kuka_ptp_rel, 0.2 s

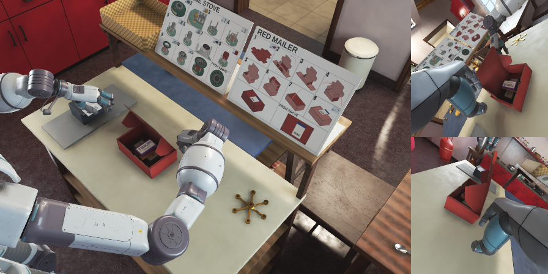R joints 59 40 -54 78 92 -70 -67, 711 -196 102, 1 2 -100, 3 100 2, 31, tips 21 23 153, 22 93 155, 9 55 93. L joints 26 47 -29 135 28 -63 11, 556 141 250, 37 1 -93, -72 63 -28, 42, tips 21 -27 153, 30 -89 154, 6 -89 154. Torso joints 546. Base. Camera 85 -883 1302, 47 45 -76, 69 -73 0

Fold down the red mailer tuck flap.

R: PTP_REL {A1 2.72, A2 -6.37, A3 -1.09, A4 -8.46, A5 0.02, A6 -2.73, A7 0.50}
R: GRIP(31.2)
L: PTP_REL {A1 1.44, A2 -5.06, A3 0.75, A4 1.01, A5 -4.51, A6 -6.84, A7 6.80}
L: GRIP(42.5)
